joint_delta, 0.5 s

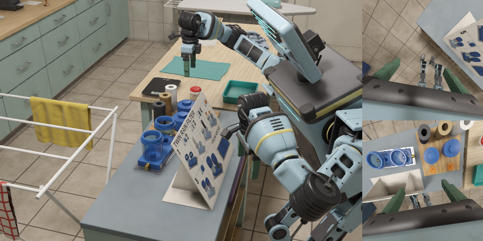R joints 143 70 -87 103 -72 115 -115, 423 -407 1142, 0 2 -100, -46 -89 -1, 93. L joints 118 46 -63 124 107 -112 81, 383 199 1082, 0 0 -100, 0 -100 0, 110. Torso joints 412. Base. Camera 802 1201 1876, -18 -84 -51, -98 21 -1

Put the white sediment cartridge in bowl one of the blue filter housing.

R468576458388393468433493 L499500499500499500499500 B500500500
